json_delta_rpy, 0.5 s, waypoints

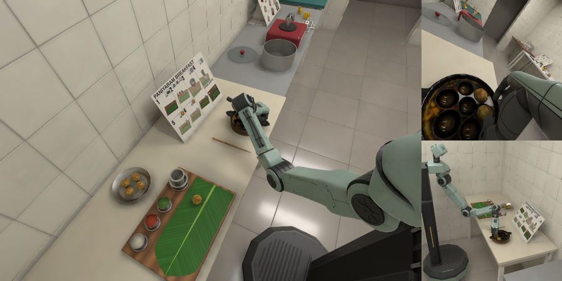R 496 -469 59, -2 -4 -100, -43 -90 4, 27, tips 22 25 129, 22 88 131, 8 53 90, -13 48 79. Base. Camera 305 324 950, 31 -51 -80, -88 -46 -4

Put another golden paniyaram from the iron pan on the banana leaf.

{"arm": {"position": {"x": -0.3, "y": 0.5, "z": -23.2}, "thumb": {"thumb_x": 0.0, "thumb_y": -0.3, "thumb_z": 0.0}, "index": {"index_x": 0.0, "index_y": 0.1, "index_z": 0.0}, "middle": {"middle_x": -0.1, "middle_y": -0.4, "middle_z": 0.4}, "ring": {"ring_x": -0.1, "ring_y": 0.1, "ring_z": 0.5}}}
